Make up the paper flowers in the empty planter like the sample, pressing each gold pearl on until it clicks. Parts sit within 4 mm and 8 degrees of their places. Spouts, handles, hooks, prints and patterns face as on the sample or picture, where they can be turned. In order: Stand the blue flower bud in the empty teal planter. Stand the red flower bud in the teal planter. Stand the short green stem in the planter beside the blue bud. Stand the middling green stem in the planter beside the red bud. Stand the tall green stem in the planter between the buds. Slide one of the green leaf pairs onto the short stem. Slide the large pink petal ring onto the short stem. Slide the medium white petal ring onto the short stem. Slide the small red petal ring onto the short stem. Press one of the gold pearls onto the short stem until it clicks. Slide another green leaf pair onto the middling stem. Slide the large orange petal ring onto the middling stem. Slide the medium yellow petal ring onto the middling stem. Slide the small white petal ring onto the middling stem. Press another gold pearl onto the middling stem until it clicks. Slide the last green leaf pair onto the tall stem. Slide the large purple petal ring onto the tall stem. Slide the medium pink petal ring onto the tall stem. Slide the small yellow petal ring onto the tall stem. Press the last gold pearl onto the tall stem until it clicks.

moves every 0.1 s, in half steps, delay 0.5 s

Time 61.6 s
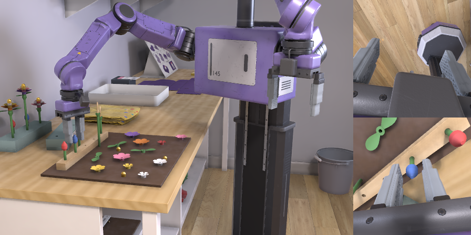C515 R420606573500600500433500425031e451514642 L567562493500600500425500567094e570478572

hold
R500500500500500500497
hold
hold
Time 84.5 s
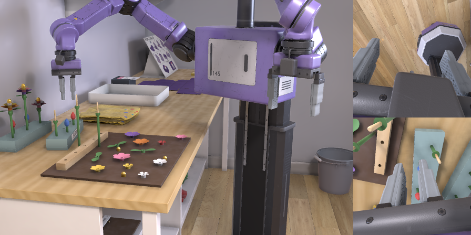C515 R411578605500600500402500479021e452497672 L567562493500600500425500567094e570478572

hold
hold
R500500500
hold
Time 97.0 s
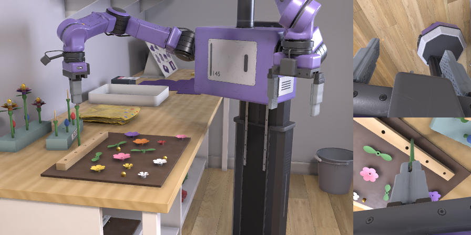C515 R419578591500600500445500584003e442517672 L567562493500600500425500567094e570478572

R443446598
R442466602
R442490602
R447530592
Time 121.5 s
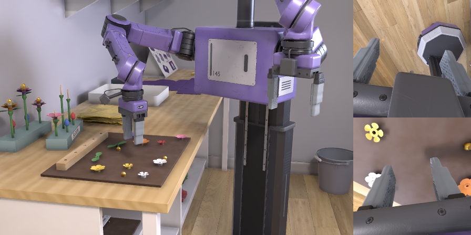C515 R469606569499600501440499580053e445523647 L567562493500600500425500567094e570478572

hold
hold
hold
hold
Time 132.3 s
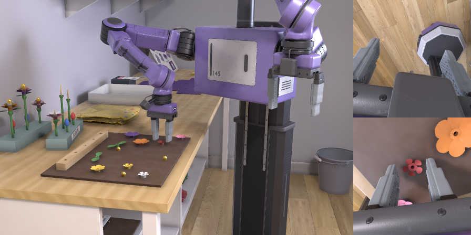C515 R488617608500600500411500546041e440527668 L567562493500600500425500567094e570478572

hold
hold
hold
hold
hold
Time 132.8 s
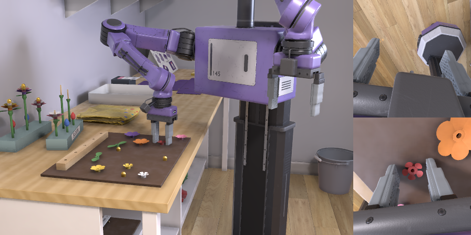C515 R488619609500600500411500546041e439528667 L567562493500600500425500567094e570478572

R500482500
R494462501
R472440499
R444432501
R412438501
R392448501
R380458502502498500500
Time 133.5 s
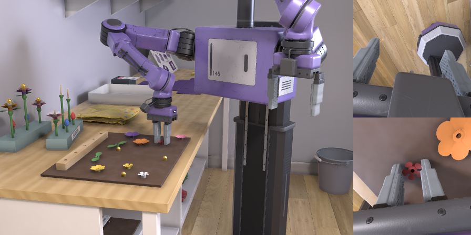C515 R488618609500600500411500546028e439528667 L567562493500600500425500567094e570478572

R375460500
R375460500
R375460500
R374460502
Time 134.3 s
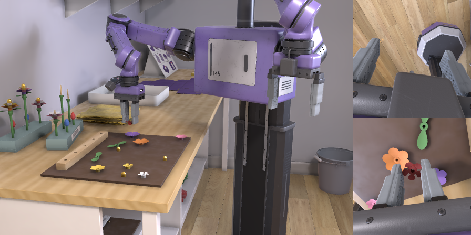C515 R457600609500600500411500545028e442523688 L567562493500600500425500567094e570478572

R373462500
R375470500
R379480500
R401492500
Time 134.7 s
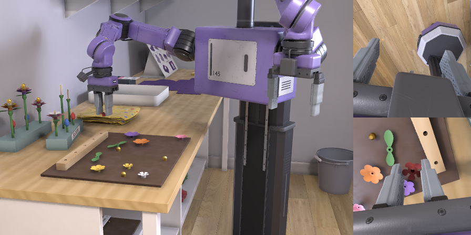C515 R435592609501600500411501545028e443523692 L567562493500600500425500567094e570478572

R426498499
R460502500
hold
hold
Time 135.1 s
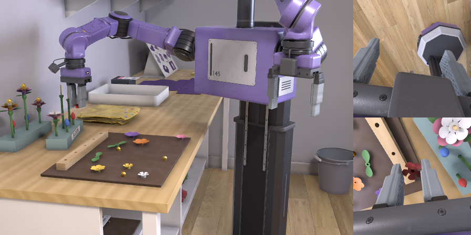C515 R413586610501600500410501544028e443520687 L567562493500600500425500567094e570478572

hold
R495506488500498500500
R488512481
R490516481500498500500
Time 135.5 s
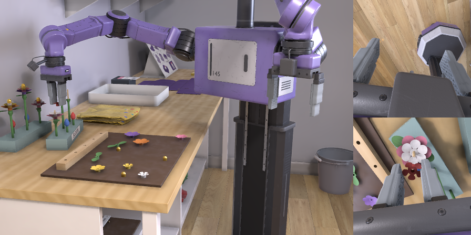C515 R398585610500600500410500544028e442520681 L567562493500600500425500567094e570478572

R495516490
R500514498
R500512502
hold
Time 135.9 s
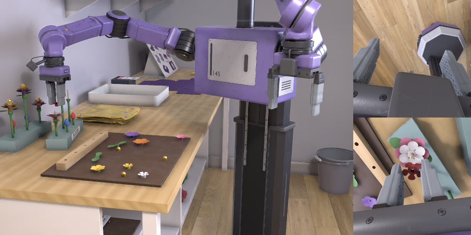C515 R398585609500600500410500544028e442520680 L567562493500600500425500567094e570478572

R500508500
hold
hold
hold
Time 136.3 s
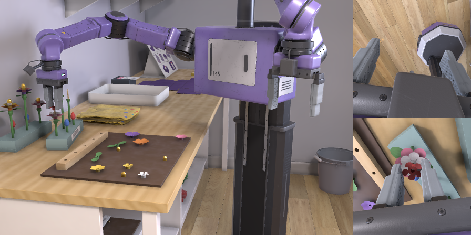C515 R396588607500600500410500543028e441521677 L567562493500600500425500567094e570478572

R498498502
R500490502
R505482510
R510480517500502500500
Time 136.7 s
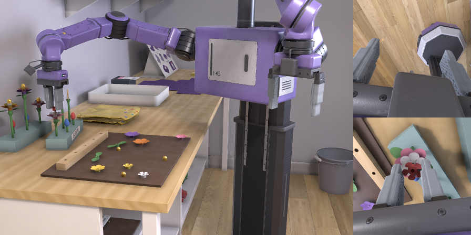C515 R396588607500600500410500543028e441521677 L568562493500600500425500567094e570478572

R512484519
R507492511
hold
hold
hold
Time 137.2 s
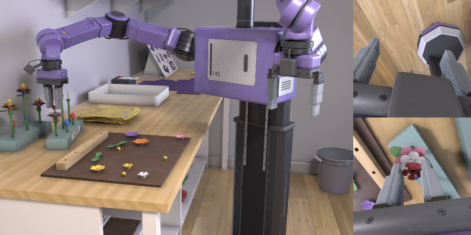C515 R396587607500600500410500543028e441520678 L567562493500600500425500567094e570478572

hold
R495506490
R488512481500498500500
R488516481
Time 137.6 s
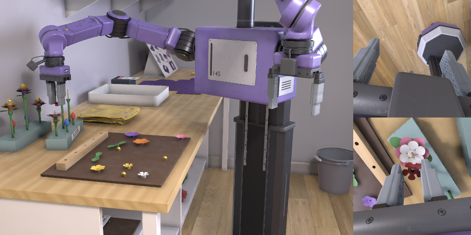C515 R398585610500600500410500544028e442520681 L567562493500600500425500567094e570478572

R493516489
R500512496
R500510500
R500506502
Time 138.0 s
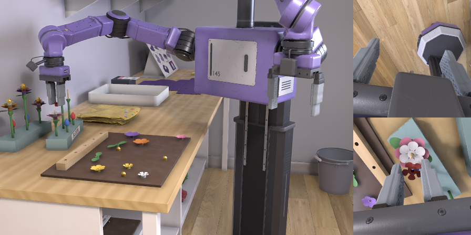C515 R398585609500600500410500544028e442520680 L567562493500600500425500567094e570478572

hold
R500506500
hold
hold
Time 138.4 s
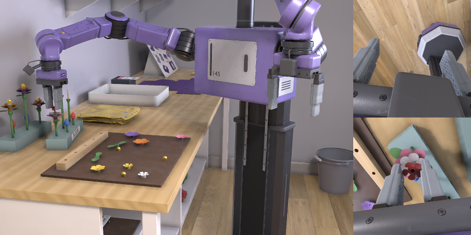C515 R396588607500600500410500543028e441521677 L567562493500600500425500567094e570478572

R498498502
R500488502
R505482512
R512480519500502500500
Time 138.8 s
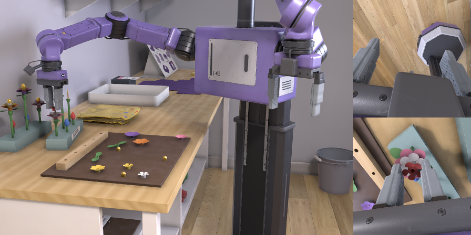C515 R396588607500600500410500543028e441521677 L567562493500600500425500567094e570478572

R512486519
hold
hold
hold
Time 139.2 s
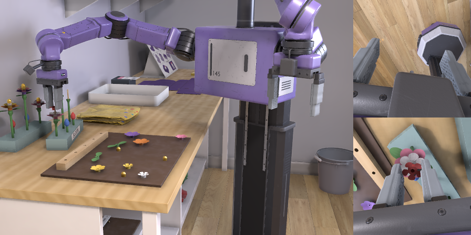C515 R396587607500600500410500543028e441521677 L567562493500600500425500567094e570478572

hold
hold
R495506490
R490512481500498500500
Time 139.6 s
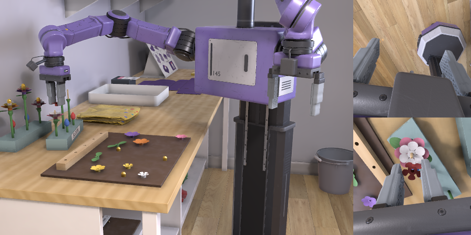C515 R398584610500600500410500544028e442520681 L567562493500600500425500567094e570478572

R490516481
R495516488
R500514498
R500512502
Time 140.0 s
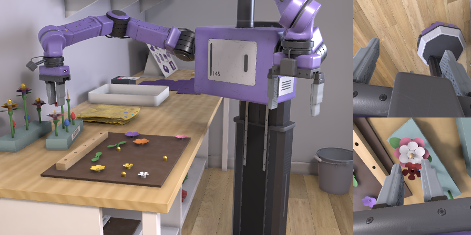C515 R397585609500600500410500544028e442520680 L567562493500600500425500567094e570478572

hold
hold
hold
R500498500
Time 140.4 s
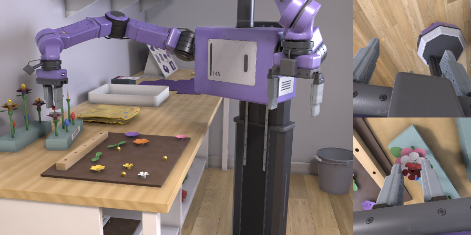C515 R396587607500600500410500543028e441521677 L567562493500600500425500567094e570478572

R500488502
R505482512
R510480519500502500500
R512486519
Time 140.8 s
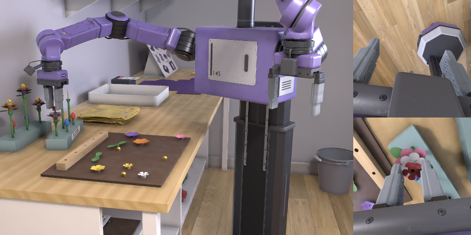C515 R396588607500600500410500543028e441521677 L568562493500600500425500567094e570478572

hold
hold
hold
R495508490500498500500
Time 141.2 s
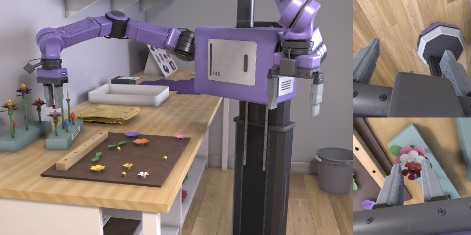C515 R397586608500600500410500543028e441520677 L567562493500600500425500567094e570478572

R492514485
R492516485
R495516492
R498514498
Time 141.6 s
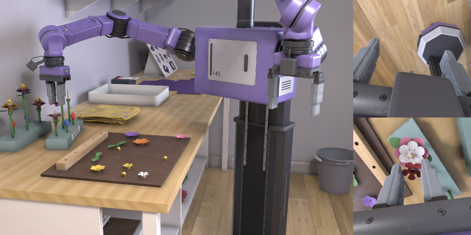C515 R398585610500600500410500544028e442520681 L567562493500600500425500567094e570478572

R500512500
hold
R500502500
hold
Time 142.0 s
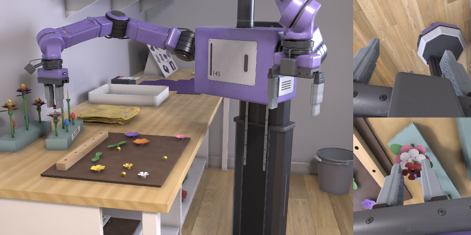C515 R397587608500600500410500543028e441520678 L567562493500600500425500567094e570478572

hold
R500508500
R500516500
hold
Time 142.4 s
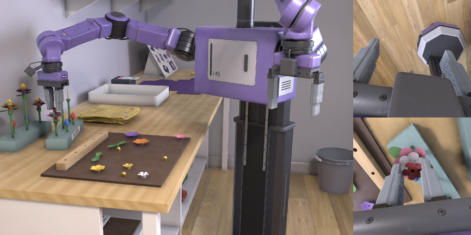C515 R396589607500600500410500543028e441521677 L567562493500600500425500567094e570478572

R500508500500500500509
hold
hold
hold
hold
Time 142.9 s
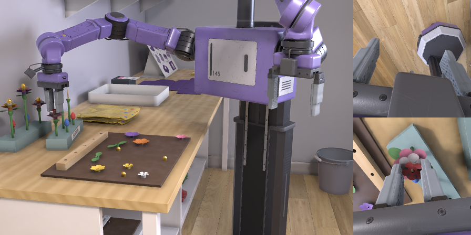C515 R396591607500600500410500543028e441522677 L567562493500600500425500567094e570478572

hold
R502480500
R506462497
R525452490
R550460481
R581484470
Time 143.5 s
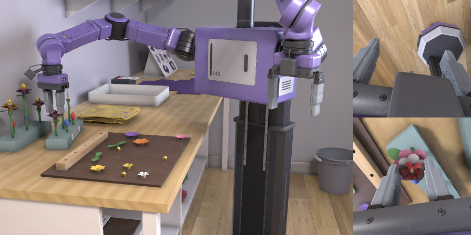C515 R396591607500600500410500543037e441522677 L567562493500600500425500567094e570478572

R605508462500500500489
R616526454
R618536454
R618540454
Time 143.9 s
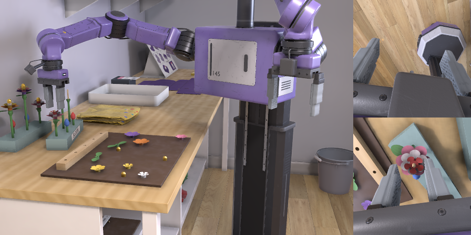C515 R398586607500600500410500543037e441520678 L567562493500600500425500567094e570478572

R620542454
R620542454
R618540454
R618540454
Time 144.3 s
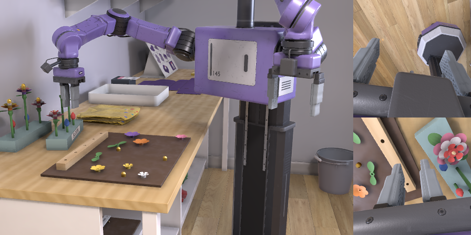C515 R414586600499600500410499543026e442518679 L567562493500600500425500567094e570478572

R618540454
R618542454
R618542454e507522425
R618542454e512522420
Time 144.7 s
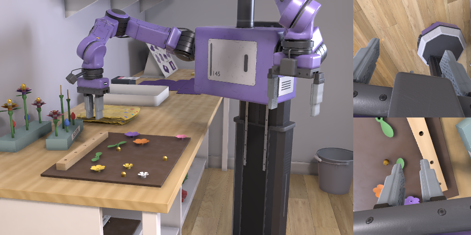C515 R435593592499600500410499543026e442519673 L567562493500600500425500567094e570478572

R618540454
R616540454
R610538457
R591532465
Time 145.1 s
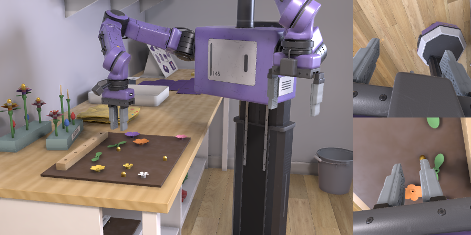C515 R459601583499600500410499543026e442520658 L567562493500600500425500567094e570478572

R566522475
R535512487
R516504494
hold
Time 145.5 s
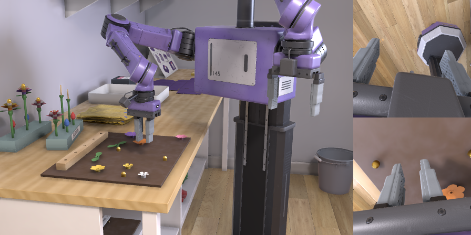C515 R477608575499600501410499543026e445523647 L567562493500600500425500567094e570478572

R500500500
hold
R500502500
R500516498
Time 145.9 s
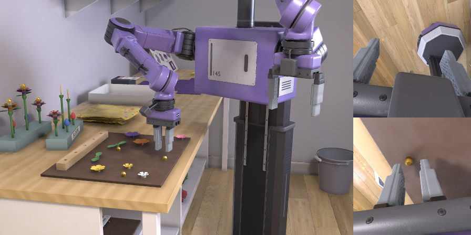C515 R491612570499600500410499543026e450526636 L567562493500600500425500567094e570478572

R500530496
R500538498
R500532498
R500520500
hold
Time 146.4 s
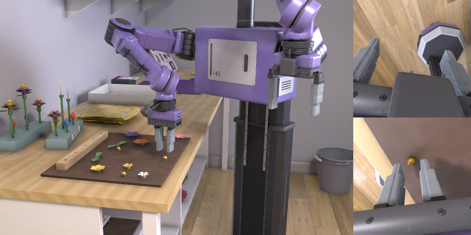C515 R491612570500600500410500543026e450526636 L567562493500600500425500567094e570478572

hold
hold
R500500500500500500481
hold
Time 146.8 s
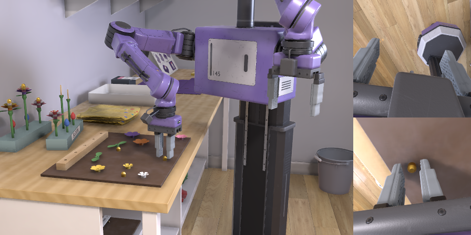C515 R491619569500600500410500543026e450530634 L567562493500600500425500567094e570478572

hold
hold
hold
hold
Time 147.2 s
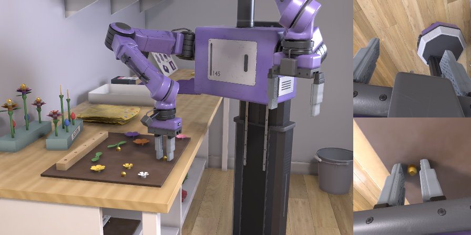C515 R491619569500600500410500543026e450530634 L567562493500600500425500567094e570478572

R500482500
R494462503
R473442511
R448436523
R417442534
R398452544
R386462549
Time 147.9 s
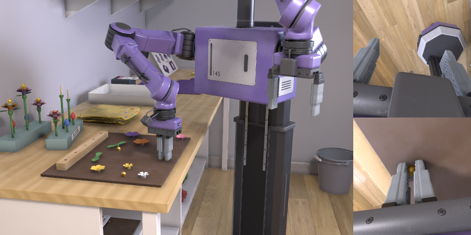C515 R491618569500600500410500543012e450528635 L567562493500600500425500567094e570478572

R384464550
R384466550
R384464550
R382464550
